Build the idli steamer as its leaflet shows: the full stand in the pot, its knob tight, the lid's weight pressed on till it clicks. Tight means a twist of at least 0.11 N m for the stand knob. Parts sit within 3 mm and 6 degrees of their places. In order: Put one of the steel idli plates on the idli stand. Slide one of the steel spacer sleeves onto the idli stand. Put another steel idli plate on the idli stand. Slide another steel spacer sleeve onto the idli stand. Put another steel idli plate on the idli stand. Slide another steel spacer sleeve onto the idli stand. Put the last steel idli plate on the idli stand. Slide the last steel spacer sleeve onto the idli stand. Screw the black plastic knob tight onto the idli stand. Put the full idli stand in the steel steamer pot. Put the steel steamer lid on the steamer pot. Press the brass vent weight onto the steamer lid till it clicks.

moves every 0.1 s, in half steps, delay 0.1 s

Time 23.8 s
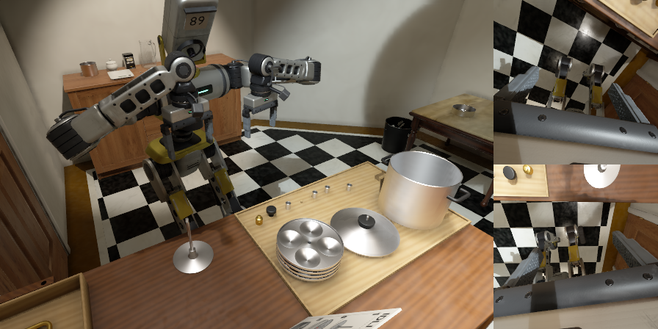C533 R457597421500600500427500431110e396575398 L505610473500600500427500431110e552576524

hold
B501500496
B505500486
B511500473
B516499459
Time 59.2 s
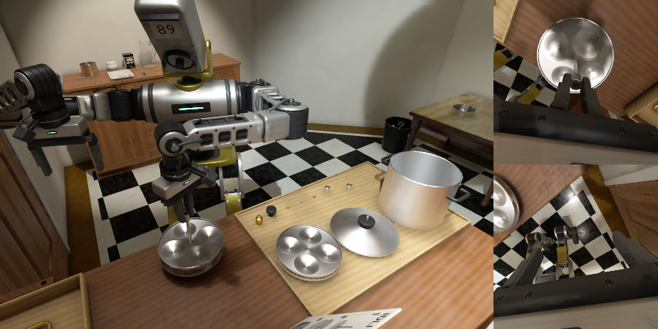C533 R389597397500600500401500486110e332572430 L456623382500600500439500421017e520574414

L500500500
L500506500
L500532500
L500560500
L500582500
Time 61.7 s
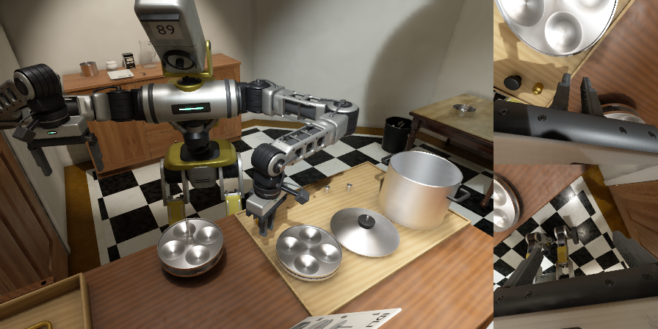C533 R389597397500600500401500486110e332572430 L508639386500600499439499421018e559583435

L600510527e549496570
L600510527
L600510527
L597508526
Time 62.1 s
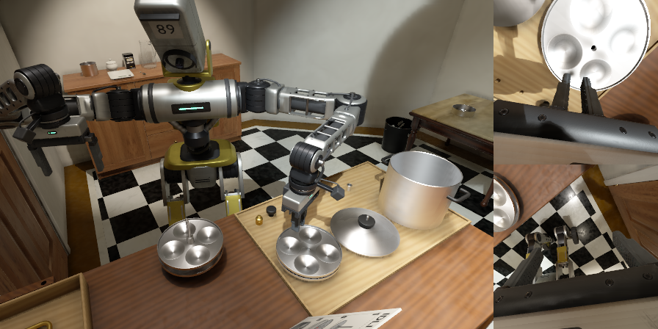C533 R389598397500600500401500486110e332572430 L530641392500600500439500421018e569583450

L580508523
L560506518
L533504509
L511502502
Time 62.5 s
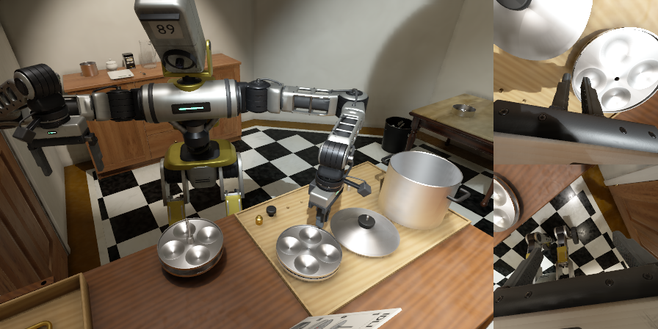C533 R389597397500600500401500486110e332572430 L546643397500600500439500421018e575584462

L502500499
hold
L500502500
L500516500
L498530501
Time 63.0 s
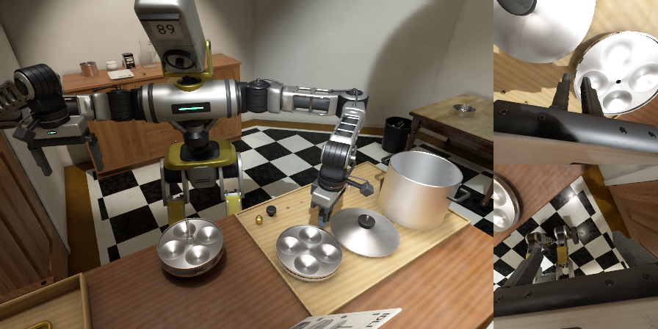C533 R389597397500600500401500486110e332572430 L546643397500600500439500421018e575584463

L498532501
L500526500
L500518500
L500510500
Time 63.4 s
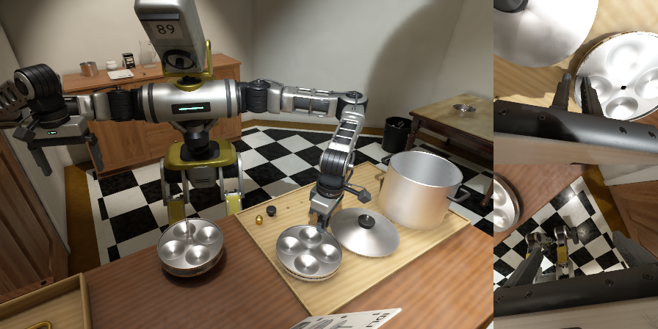C533 R389597397500600500401500486110e332572430 L546649397500600500439500421018e575586462

L500504500
hold
L500500500500500500482
hold
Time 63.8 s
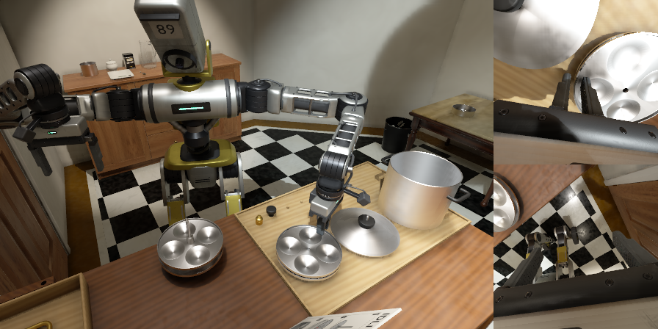C533 R389597397500600500401500486110e332571430 L546650397500600500439500421018e575586462

hold
hold
L500498500
L500488500
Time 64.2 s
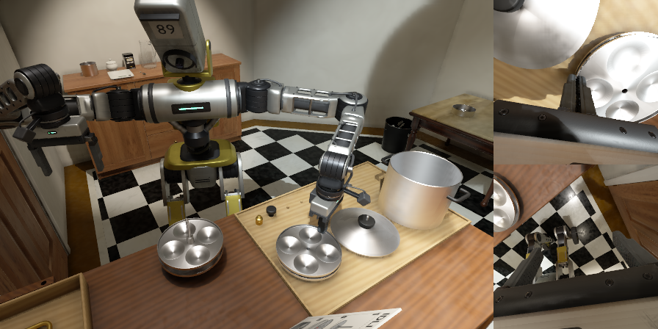C533 R389597397500600500401500486110e332572430 L546650397500600500439500421004e575586462

L496472498
L476456485
Re500500500 L449446471e485478460
L428444461
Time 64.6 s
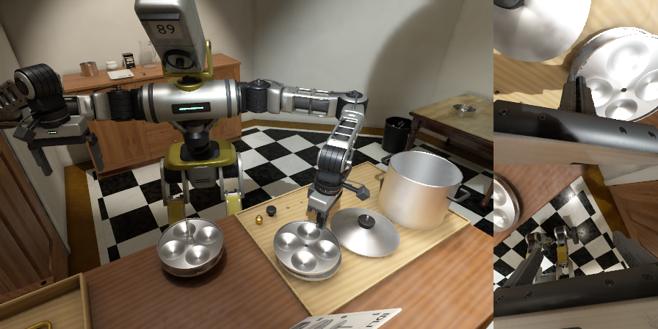C533 R389597397500600500401500486110e332572430 L544645396500600500439500421004e574585461

L419446455
L413448452
L410450455498500501500
L407450459
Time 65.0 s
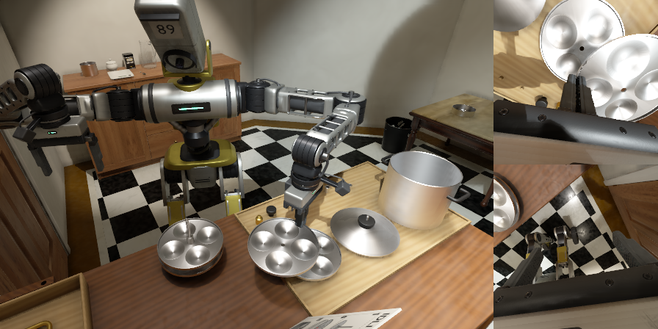C533 R389597397500600500401500486110e332572430 L525632385500600501439501421004e567581446

L408450463e442468435
L405450470
L404448475
L401448482
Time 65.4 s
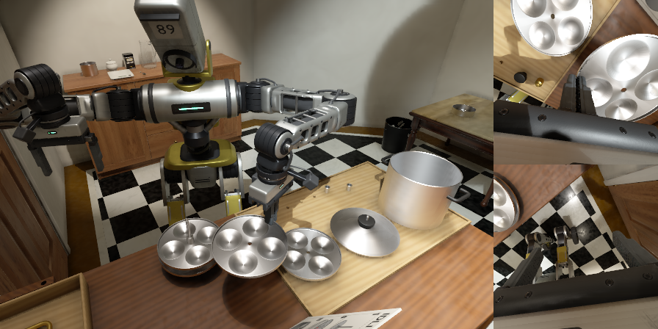C533 R389597397500600500401500486110e332571430 L508623378501600500439501421004e555575432

L401450485
L398452491
L398460496e423470465
L397480497e421478469
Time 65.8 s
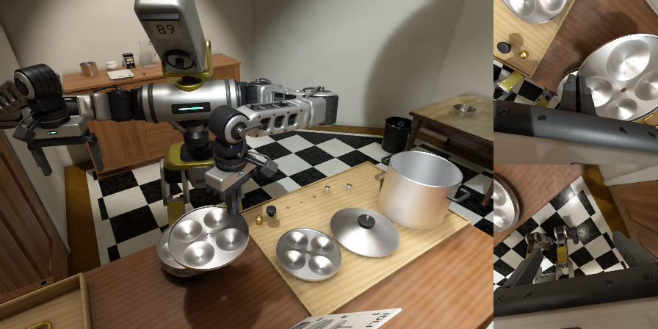C533 R389597397500600500401500486110e332571430 L483611375500600500439500421004e540569422

L404506497e426494472
L436532497
L470548498
L492536498
